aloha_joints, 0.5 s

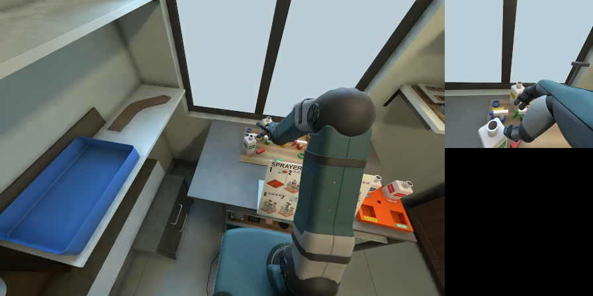R joints -6 34 116 -19 46, 652 94 203, 28 47 -84, 87 -49 2, 44, tips 15 17 124, 24 76 126, 7 76 125. Torso joints 671. Base. Camera 14 187 855, 60 11 -79, 19 -98 0
[-0.100, 0.591, 2.023, -0.325, 0.809, 0.46, 0.015, 0.017, 0.124, 0.024, 0.076, 0.126, 0.007, 0.076, 0.125, 0.671, 0.000, 0.000, 0.000]

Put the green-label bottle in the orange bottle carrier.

[-0.171, 0.661, 1.962, -0.349, 0.872, 0.46, 0.015, 0.017, 0.124, 0.024, 0.076, 0.126, 0.007, 0.076, 0.125, 0.671, 0.000, 0.000, 0.000]
